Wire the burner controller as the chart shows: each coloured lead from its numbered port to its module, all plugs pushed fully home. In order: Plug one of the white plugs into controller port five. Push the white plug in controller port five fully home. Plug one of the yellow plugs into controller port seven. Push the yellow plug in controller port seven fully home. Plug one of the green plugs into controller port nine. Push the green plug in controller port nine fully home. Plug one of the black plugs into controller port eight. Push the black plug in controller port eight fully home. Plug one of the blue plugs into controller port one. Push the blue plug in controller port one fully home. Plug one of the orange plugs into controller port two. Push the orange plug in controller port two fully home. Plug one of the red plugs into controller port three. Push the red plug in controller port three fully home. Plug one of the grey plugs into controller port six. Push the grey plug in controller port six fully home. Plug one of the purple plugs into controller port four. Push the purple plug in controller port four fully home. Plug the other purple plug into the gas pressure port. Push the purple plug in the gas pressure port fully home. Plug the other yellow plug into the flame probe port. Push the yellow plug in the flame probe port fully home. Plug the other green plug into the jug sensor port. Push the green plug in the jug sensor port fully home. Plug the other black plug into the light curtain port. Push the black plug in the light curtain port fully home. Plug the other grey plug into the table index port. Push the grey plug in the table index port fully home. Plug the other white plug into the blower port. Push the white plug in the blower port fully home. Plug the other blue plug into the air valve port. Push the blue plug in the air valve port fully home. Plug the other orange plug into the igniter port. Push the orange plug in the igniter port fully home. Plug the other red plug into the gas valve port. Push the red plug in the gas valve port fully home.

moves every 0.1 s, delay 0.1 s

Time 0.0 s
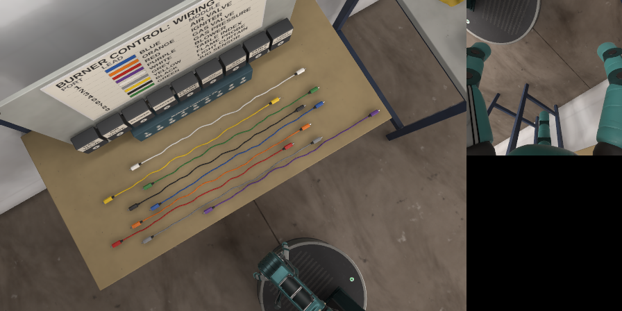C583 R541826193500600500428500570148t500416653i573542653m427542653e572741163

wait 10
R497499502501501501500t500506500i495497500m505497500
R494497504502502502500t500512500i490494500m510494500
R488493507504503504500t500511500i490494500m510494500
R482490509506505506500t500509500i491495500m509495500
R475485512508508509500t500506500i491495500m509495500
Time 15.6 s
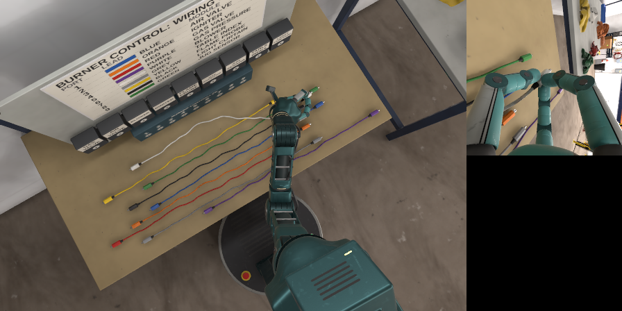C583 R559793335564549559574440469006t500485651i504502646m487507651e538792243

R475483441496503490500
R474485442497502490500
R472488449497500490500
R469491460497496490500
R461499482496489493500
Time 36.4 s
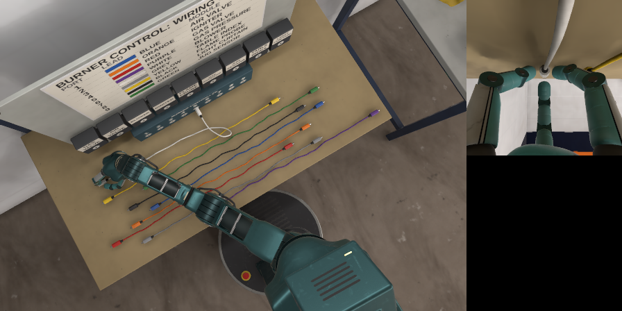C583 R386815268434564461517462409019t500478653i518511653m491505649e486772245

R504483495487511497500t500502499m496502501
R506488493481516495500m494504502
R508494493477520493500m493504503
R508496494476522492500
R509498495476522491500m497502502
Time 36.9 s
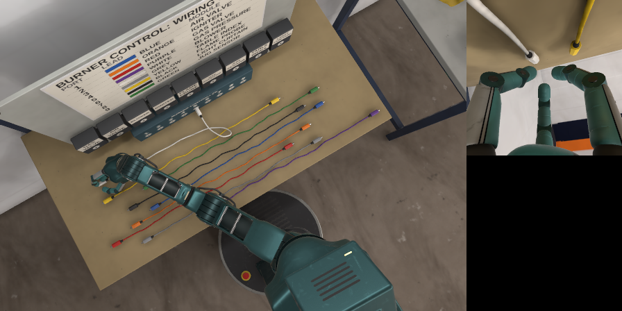C583 R388809265430559460494439421022t500479652i518510652m486508650e486773245

R509498495477523491500m498501501
R510499494477523491500
R510499492477523491500
R510499492477523491500
R509498492477523492500
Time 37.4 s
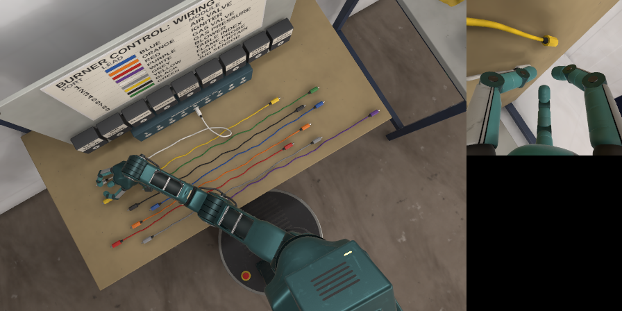C583 R393808262423555467457418462024t500479652i518510652m483510652e487774245

R509499493476522492500
R509500493476522492500
R510501494476522491500
R511501494477522491500
R510501494477522491500
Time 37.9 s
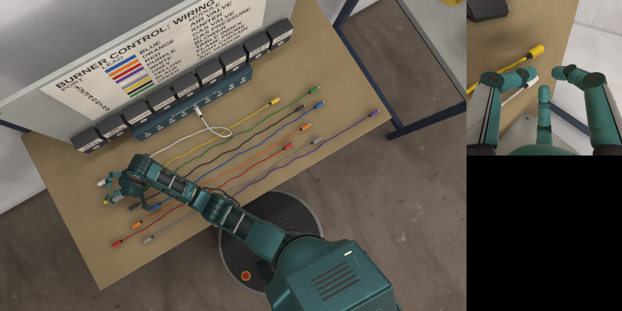C583 R398808259420556477440422518024t500479652i518510652m483510652e490776244

R510501493477523491500
R510501493477523491500
R509500493478521491500
R507500495481517493500
R506500496486513495500
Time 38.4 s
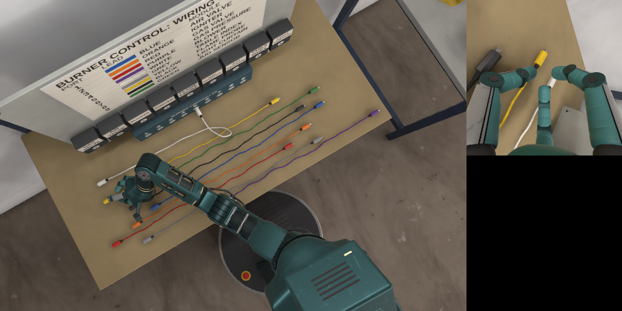C583 R403808255422561485447449568024t500479652i518510652m483510652e494779244

R503500498492507497500
R501500499
R500501500500500500500
hold
R499500500
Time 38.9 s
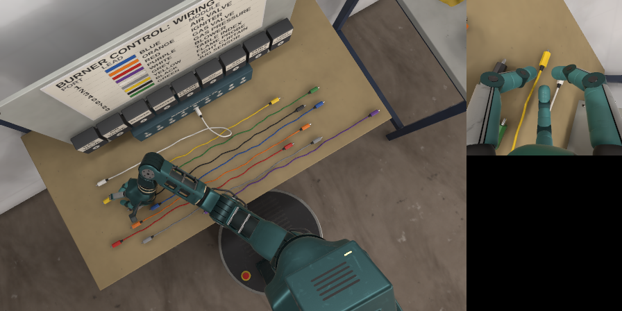C583 R405808254424563486454462580024t500479652i518510652m483510652e496780244

R493501500500496500500
R486503499500492500500
R480506499500487500500
R478508499500484500500
R480509499500484500500
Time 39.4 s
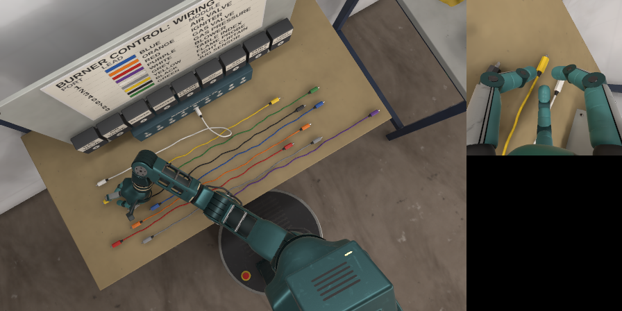C583 R400810254425563479446461575024t500479652i518510652m483510652e490775246

R485511498500488500500
R491514497500494500500
R495515498501498500500
R497510499
R499505500t500499501
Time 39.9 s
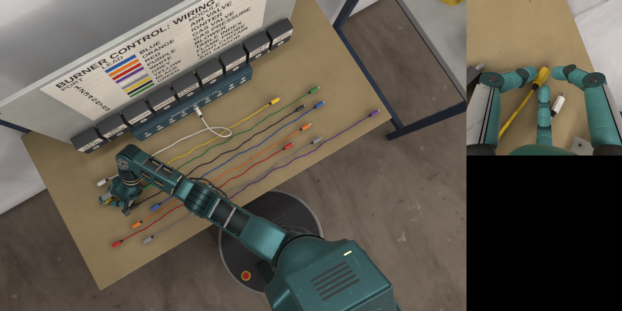C583 R393816252430562466434461564024t500480652i518510652m483510652e478761252

Rm499501500
Rt500497502
Rt500500501i498499500m501499500
Rt500503501i496498500m503498501
hold
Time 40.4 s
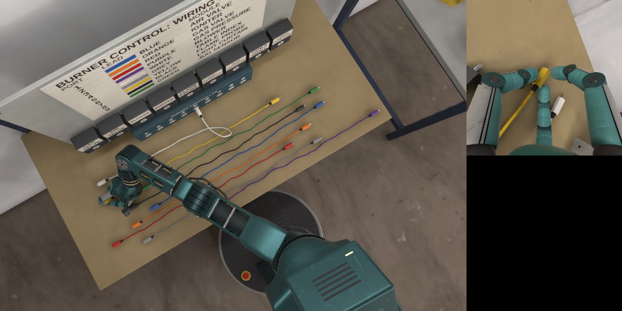C583 R392816252430562466434460564022t500482652i518510652m483510652e478760252

Rt500503501i496498501m503498501
Rt500500499i499499499m501499499
Rt500504498i494497497m507496496
Rt500508496i490494494m511493493
Rt500509496i489494494m513493493
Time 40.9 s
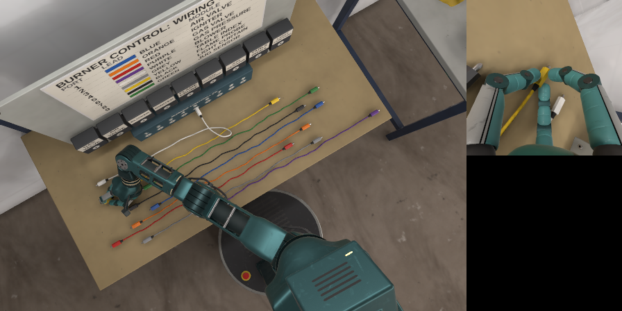C583 R392816252430562466434460564014t500485651i513507651m486508652e478761252

Rt500509496
hold
hold
R501500500
R501495500e500492500
R500486500t500507497i499500500m510494495e499482500
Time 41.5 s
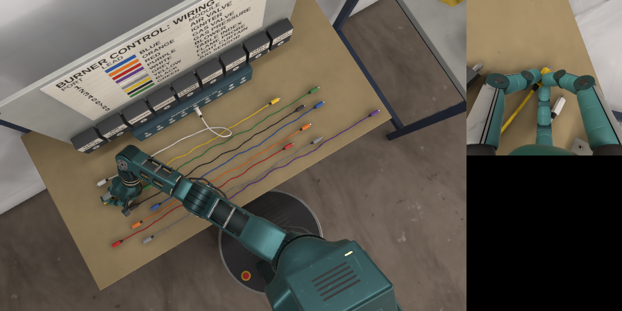C583 R392816252430563466434460564006t500486651i505503647m487508651e478761252

R500476500t500506497i502501501m508495496e500477500
R501471499e501479499
R501471499e501479499
R500475500t500504498i503502501m506496497e500477500
R500477500t500503499i504502502m505497498e500477500
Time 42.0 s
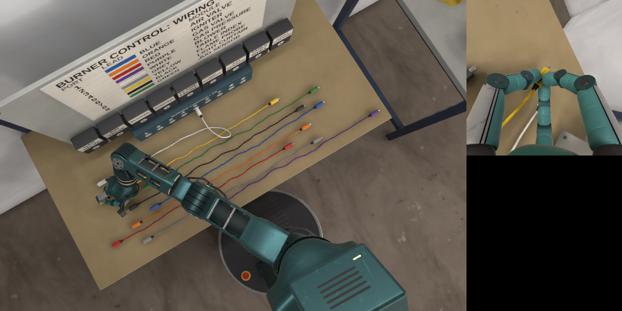C583 R392805252430563466434461564007t500486651i506503648m487508652e478751252

R500478500e499476501
R500479500e499476501
R500483500e498475501
R500490500e499483501
hold
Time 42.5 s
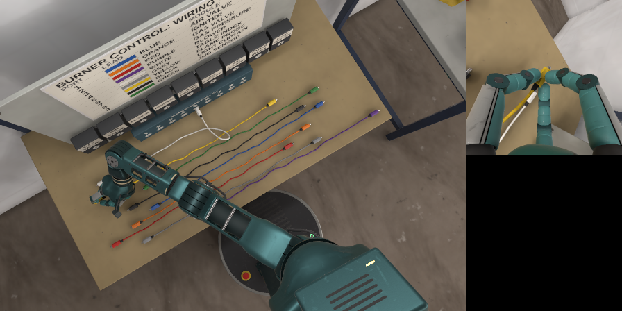C583 R392794252430563466434461564011t500485652i509505649m486508652e478738252

hold
hold
hold
R503496502
R508492504
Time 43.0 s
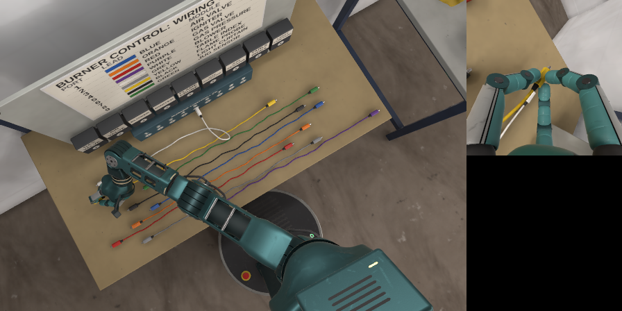C583 R392793252430563466434461564011t500485652i509505649m486508652e478737252

R515492509
R522495513
R526498516
R527500516
R525505510500505503500
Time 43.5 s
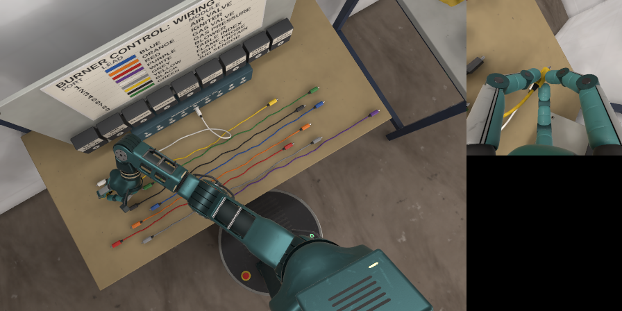C583 R401790257430563466434461564011t500485652i509505649m486508652e485744252

R523510503501510507500
R529515500502516511500t500505498i499500500m505496498
R536515503503521514500m505496498
R545509503502524515500t500506497i498499499m507495496
R551499502502524515500t500506497i497498498m508494495
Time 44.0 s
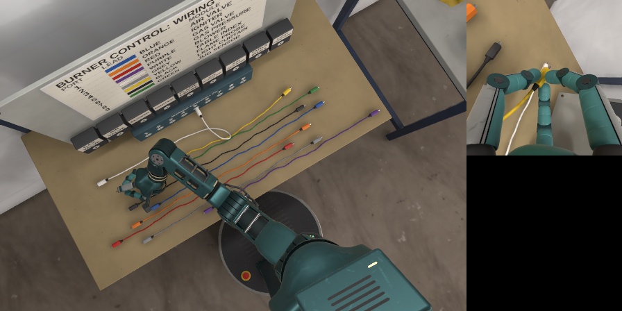C583 R415796261417553484454451575010t500486652i509505649m486508652e507761243

R556488500501523514500t500507497i496498498m510493495
R559480498500522512500t500508496i496497497m511493494
R560475497499519508500t500509495i496497497m512492493
R559475498497517504500i497498498m512492493
R556482508495514498500m512492493
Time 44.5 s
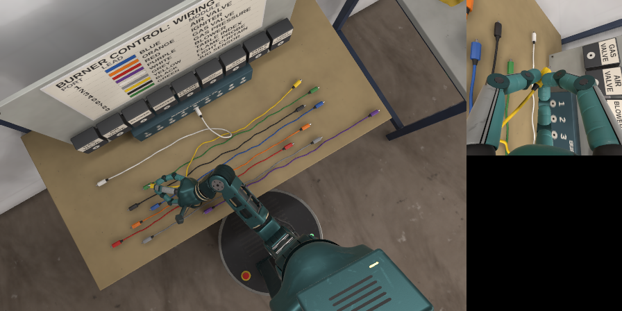C583 R443789262408535519497446584006t500486651i504502646m487508652e539771217

R552491520494513493500i499499500
R544498536494515493500
R538502548495518494500
R536502554496519495500
R538501554496519494500
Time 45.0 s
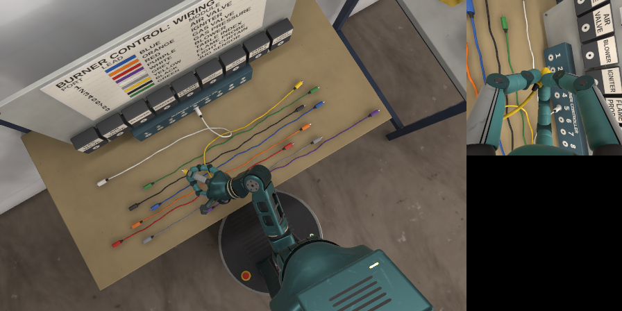C583 R469784275419544539516453587006t500486651i504502647m487508652e541771209

R540501552495518493500m512492493
R540503551494518492500m511492493
R534511553494518493500m511492493
R525520556494517495500t500509496m511492494
R517528556495516497500m511492494
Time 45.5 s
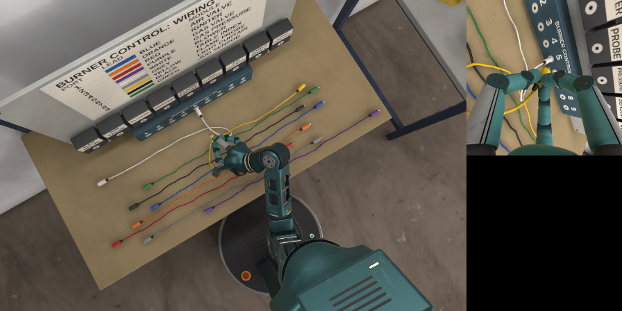C583 R488786302440556557538458582006t500486651i504502647m487508652e537771223

R513532554496515498500m511492494
R509534549497513498500m511492493
R505532542498511498500m511492493
R500525531499507499500m511491493
R496518521500504499500m511492493
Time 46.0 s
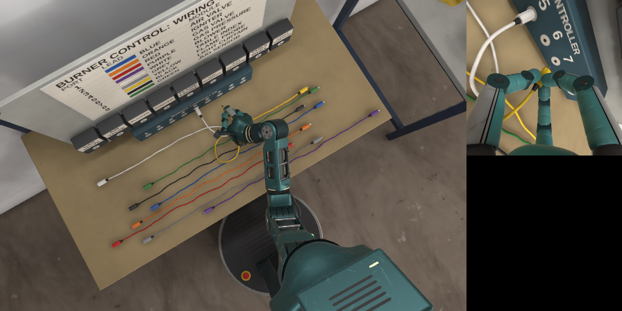C583 R495802328457563565556462573006t500486651i504502647m487508652e536769239

R496509511i499499499m511491493
R498503504m511491493
Rt500508496i501500500m509493495
Rt500506497i503501501m507494496
Ri503501502m507494496
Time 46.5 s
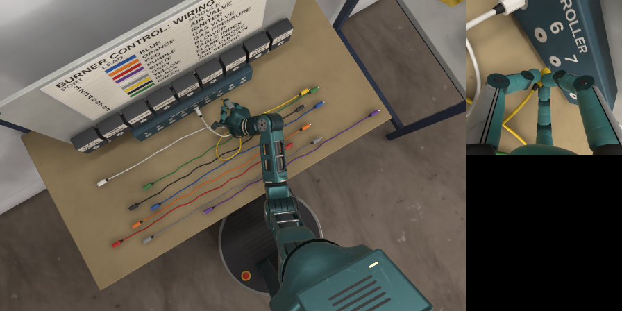C583 R494807334460563567558461571006t500486651i504502647m487508652e535768243

Ri501501501m507494496
Rt500504498i503502502m504495498
R498500502500502500500i502501501m504495497
R496500505499503500500m505495497
R495500507499503500500m505494497
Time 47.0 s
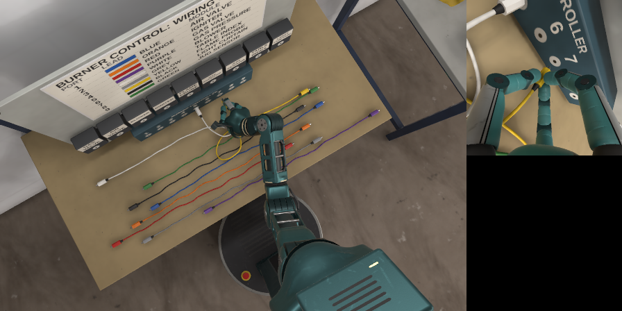C583 R494807334461563567559461571009t500485652i508504649m486508652e535768243

R496500507500503500500m505494497
R497500506m505494497
R498500504502500501500m505494497
R498500503504499503500m505494497
R499501501507498504500m505494497
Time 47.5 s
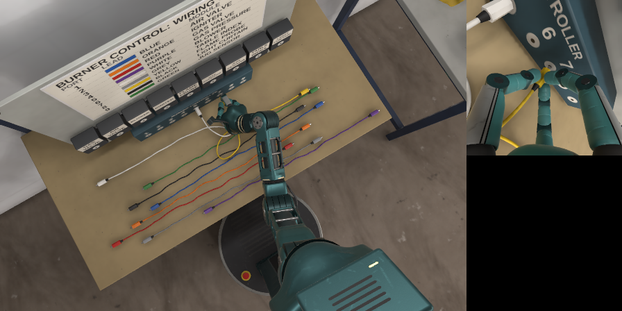C583 R492807338463563569562461568010t500486652i508505649m486508652e534767245

R500501501508498505500m505494497
R500501501508498504500t500506497i498499499m507493496
R499501502505499503500t500505498i499500500m506494497
R498500503t500506497i498499499m507493496
R498500504t500508497i497498499m509492495
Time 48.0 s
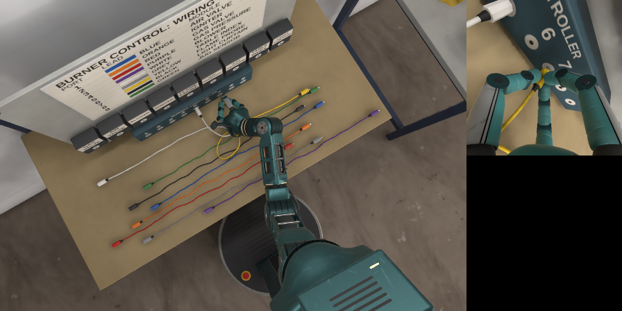C583 R492808338457552574562458566009t500486651i507504648m486508652e535768241

R498500504t500504498i501501500m505494497
R497500504t500505498i501500500m506493496
R497500505t500507497i499500499m508492495
R497500505t500508496i497498498m510492494
Rt500509496i495497498m511491494
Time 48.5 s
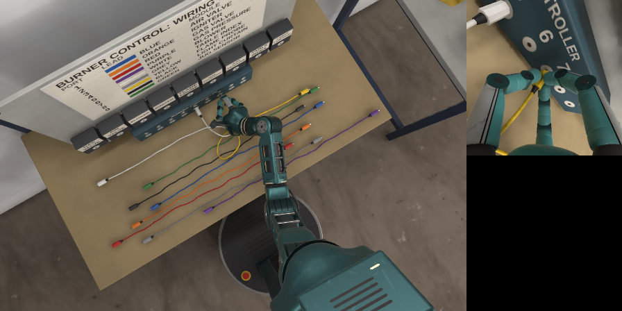C583 R491807339457552574563458566008t500486651i506504648m487508651e535768242

Rt500511495i495497497m512490493
Rm513490492
Rt500508496i497498498m510492494
R499501501t500503499i499500500m504497499
R501501499t500499500i501500500m499500500
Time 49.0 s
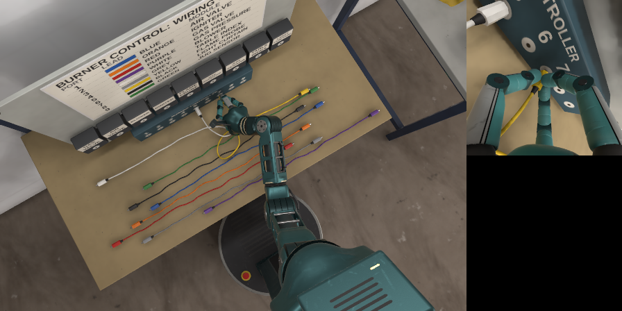C583 R491807339457552574563458566005t500486651i504502647m487508651e535768243

R501501499503500501500t500499500i502501500
R501501498506499503500t500498499i503501500m499501499
R501501498508499504500t500498500i503502501m498501500
R501501498508499504500t500496500i503502501m497502500
R501503497507500504500t500497500
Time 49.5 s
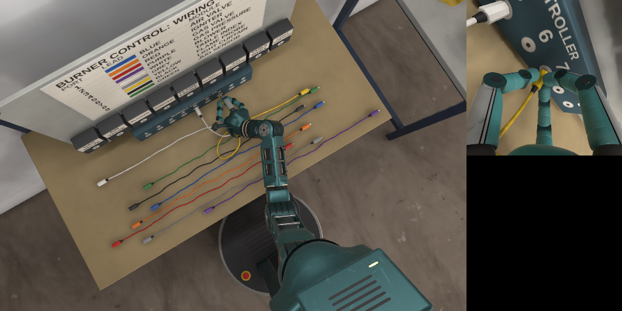C583 R491807339454543578564455563012t500483651i506504647m484509652e536769240

R502505497505500503500t500498500i506504502m499501500
R502506497505499503500t500498501i508505504
R501506497505499503500i508505504m499500501
R501504498i506504503
Rt500499500
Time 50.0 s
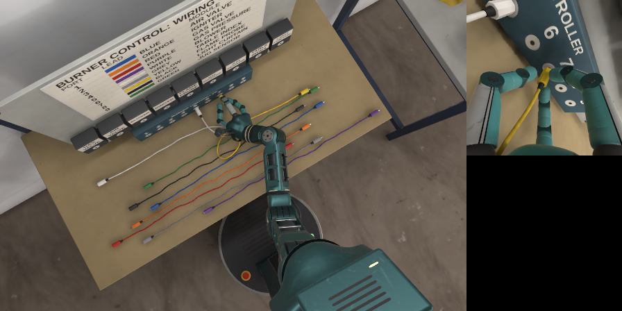C583 R492810337451533581566453559023t500479652i515509651m482511652e537769237

Rt500499500i503502501
R500500500
Rt500502501i498499501m503498500
R500501500t500504500i496498500m505497499
R500502500t500505500m505497500
R500502500t500505500i495497500m505497500
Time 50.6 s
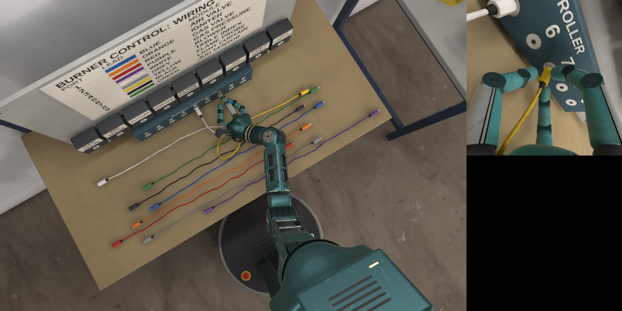C583 R492810337451533581566453559020t500481652i516509653m485509652e537769236

Rt500505500m504498500
Rt500505500i496497500m505497500
Rt500505500i500500499m500500499
Rt500508496i488493493m512493493
Rt500516490i477487484m523487484
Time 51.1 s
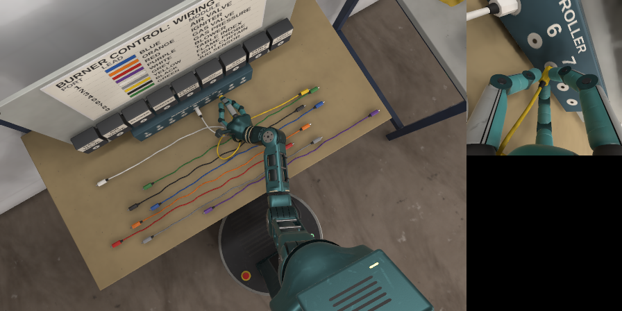C583 R492810337451533581566453559013t500487653i514508653m487507653e537769236

Rt500517489i475486483m524486483
Rt500515491i478487485m521488485
Rm521488486
Rt500516490i475486483m524487484
R500501500500500500500t500520488i471484479m527485480
R499501501501500501500t500521487i470483478m529484478
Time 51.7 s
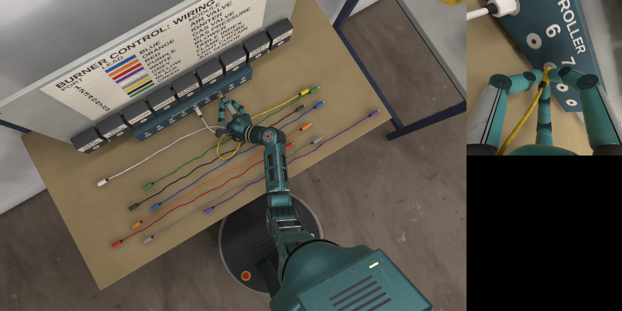C583 R492810337451533581566453559009t500488651i512507652m489506652e537769236

R498502503502500501500m528484478
R497502505m528485478
R496501507
R495501509500500500500
R494501510
